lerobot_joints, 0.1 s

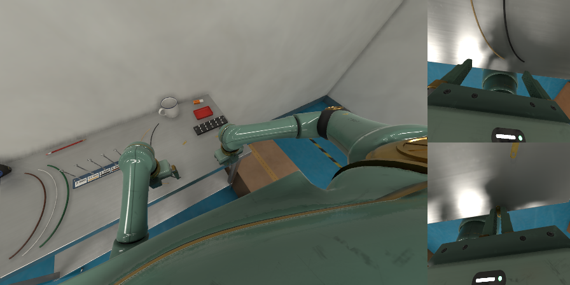R joints 49 45 -83 112 77 -93 -91, 341 -193 12, 1 0 -100, 13 -99 1, 10. L joints 10 -4 -26 111 69 -161 96, 346 91 60, 0 0 -100, 0 -100 0, 110. Torso joints 389. Camera 113 -27 612, 49 -21 -84, -40 -92 0
{"right_j1.pos": 48.6, "right_j2.pos": 45.4, "right_j3.pos": -83.3, "right_j4.pos": 112.0, "right_j5.pos": 77.4, "right_j6.pos": -93.4, "right_j7.pos": -90.6, "right_grip.pos": 9, "left_j1.pos": 9.5, "left_j2.pos": -4.4, "left_j3.pos": -25.6, "left_j4.pos": 111.1, "left_j5.pos": 69.3, "left_j6.pos": -161.0, "left_j7.pos": 96.4, "left_grip.pos": 100, "t1.pos": 388.8}

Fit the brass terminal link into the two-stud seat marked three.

{"right_j1.pos": 48.5, "right_j2.pos": 45.3, "right_j3.pos": -83.4, "right_j4.pos": 112.0, "right_j5.pos": 77.4, "right_j6.pos": -93.4, "right_j7.pos": -90.4, "right_grip.pos": 9, "left_j1.pos": 9.5, "left_j2.pos": -4.5, "left_j3.pos": -25.6, "left_j4.pos": 111.1, "left_j5.pos": 69.4, "left_j6.pos": -161.1, "left_j7.pos": 96.4, "left_grip.pos": 100, "t1.pos": 388.7}
